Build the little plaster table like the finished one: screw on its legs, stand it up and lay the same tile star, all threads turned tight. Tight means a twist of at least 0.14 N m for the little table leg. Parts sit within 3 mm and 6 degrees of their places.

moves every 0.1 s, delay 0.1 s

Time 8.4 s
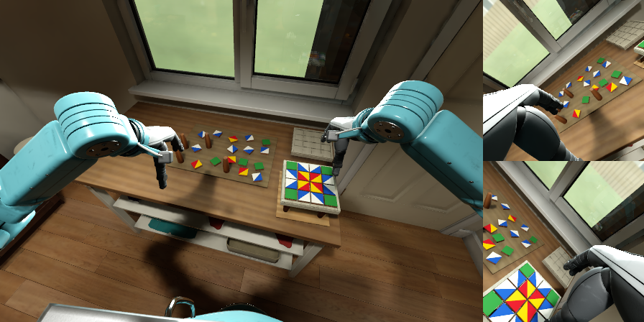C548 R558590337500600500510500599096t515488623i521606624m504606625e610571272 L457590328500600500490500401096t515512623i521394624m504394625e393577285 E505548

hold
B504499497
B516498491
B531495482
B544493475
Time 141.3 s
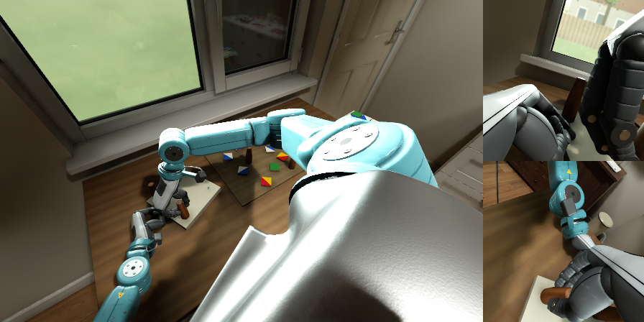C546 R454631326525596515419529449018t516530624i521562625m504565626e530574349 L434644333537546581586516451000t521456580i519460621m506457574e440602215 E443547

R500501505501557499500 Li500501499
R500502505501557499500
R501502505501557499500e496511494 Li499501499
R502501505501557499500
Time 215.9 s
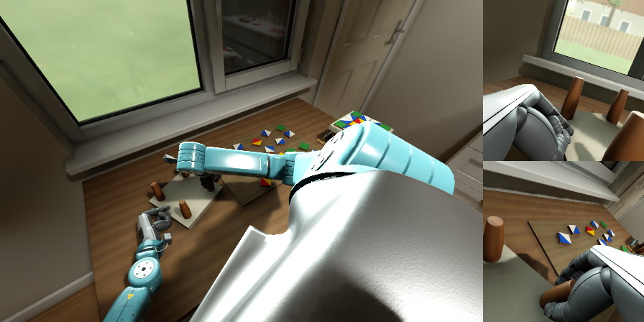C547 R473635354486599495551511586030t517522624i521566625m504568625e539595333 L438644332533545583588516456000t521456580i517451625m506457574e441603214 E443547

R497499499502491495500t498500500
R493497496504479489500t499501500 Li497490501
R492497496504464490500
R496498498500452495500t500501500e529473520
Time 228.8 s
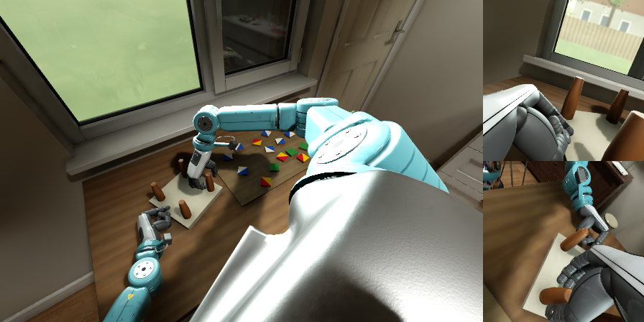C547 R472631352519596522437529428035t515522624i521572625m504572625e544568351 L438644332533546583588516456000t521456580i517450625m506457574e441603214 E443547

R502501501500443500500
R502501501500443500500t500504500i500495500m500496500
R501500502500442500500t500510500i500490500m500491500
R501501503500447500500t500506500i500494500m500495500
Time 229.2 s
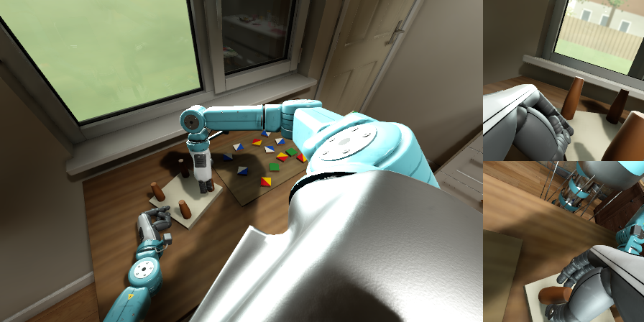C547 R472631353496596529511529405033t515523624i521571625m504571625e536569351 L438644332533545583588516456000t521456580i517450625m506457574e441603215 E443547

R500501502500457499500t501504499i500497499m500499500
R500501501500471500500t501510497i500494498m500499499
R499501501500486500500t501516496i499490497m500496499 Li497490501
R499501501500502500500t500510497i500493498m500498499
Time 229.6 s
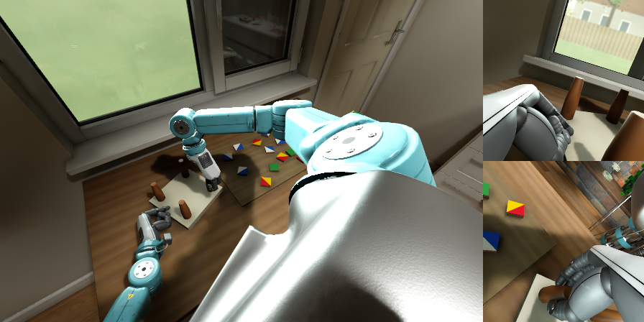C547 R472631353480596521565529429021t516529624i521565625m504565624e531569351 L438644332533545583588516456000t521456580i517451625m506457574e441603215 E443547

R499501500501518500500t500504499i500496499m500501500
R499501499501533500500t500506499i500495499
R498501499500546500500t501508498i499494498m500499500e511498501
R497501499499554500500t502505499i499497499m500500501
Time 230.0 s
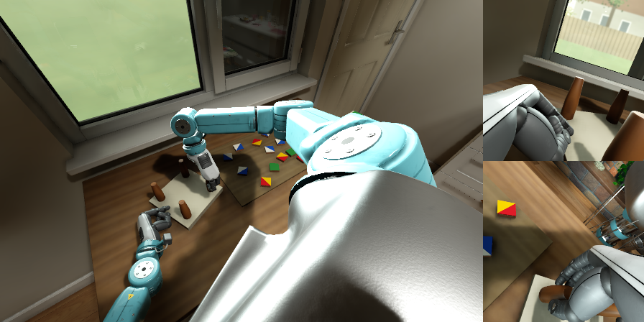C547 R472631353485596526548530418021t514529624i521565625m504565624e532570351 L438644332533545583588516456000t521456580i517450625m506457574e441603214 E443547

R497501499500556500500t503507498i500496499
R497501500500557500500t503509498i500495499m500499500
R497501500500557500500t503511497i500494499
R497501500500557500500t504513496i499493498m500498499
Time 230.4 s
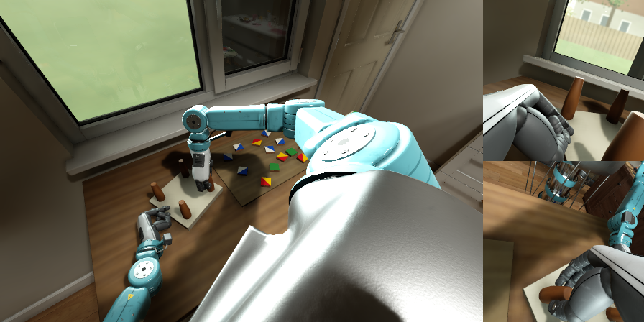C547 R472631353508596529475530408020t513529624i521564625m504565625e539569351 L438644332533545583588516456000t521456580i517451625m506457574e441603214 E443547

R497501501500557500500t504515496i499492498m500498499
R497501501500558500500t504516495i499492497m500497498
R498501501500558500500t505517495i500490497m500495498
R498501502500557501500
